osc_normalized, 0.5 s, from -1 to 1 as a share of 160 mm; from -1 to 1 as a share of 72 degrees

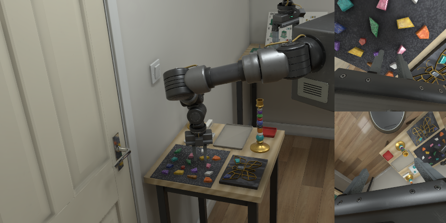R 315 -32 484, 0 0 -100, 0 100 0, 110. L 454 344 54, 0 -1 -100, -64 -77 1, 31. Camera -698 1339 989, 73 -54 -42, -62 -78 -9

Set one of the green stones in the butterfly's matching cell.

[0.000, 0.000, 0.000, 0.000, 0.000, 0.000, -1.00, 0.374, 0.037, -0.056, -0.001, 0.001, 0.182, 0.44]
